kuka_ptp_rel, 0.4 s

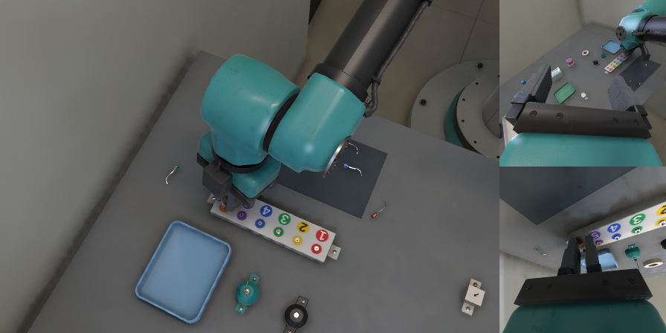R joints -15 85 27 -22 60 9, 894 -32 34, 25 6 -97, -23 97 0, 12. L joints -15 21 131 21 -48 123, 599 200 293, 97 -7 -24, -17 -89 -42, 94. Camera 968 188 656, -17 -35 -92, -83 55 -6

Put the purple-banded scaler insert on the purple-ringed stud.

R: PTP_REL {A1 -0.11, A2 -2.15, A3 4.36, A4 -0.52, A5 -2.01, A6 1.10}
